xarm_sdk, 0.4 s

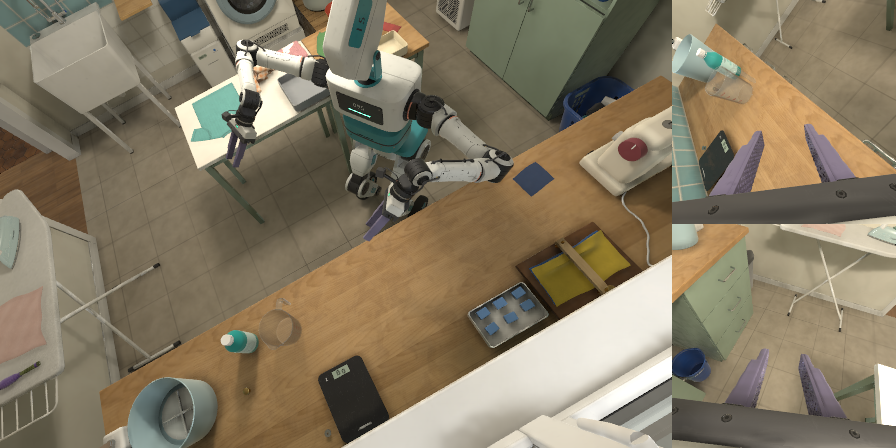R 552 -344 230, 68 -21 -71, -30 -95 0, 44. L 538 284 234, 62 -31 -72, -77 -40 -49, 60. Base. Camera 830 570 1230, -23 -36 -90, -55 82 -18
right.set_servo_cartesian([551.7, -343.6, 230.2, 179.9, -45.1, -17.3])
right.set_gripper_position(295)
left.set_servo_cartesian([538.4, 284.2, 233.6, -145.9, -29.2, -81.0])
left.set_gripper_position(396)
base.move(0.0, 0.0, 0.0)

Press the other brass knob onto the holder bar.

right.set_servo_cartesian([553.2, -343.8, 229.1, 179.8, -45.0, -17.3])
left.set_servo_cartesian([539.9, 284.0, 232.6, -146.0, -29.1, -81.0])
base.move(100.8, -2.8, -2.6)
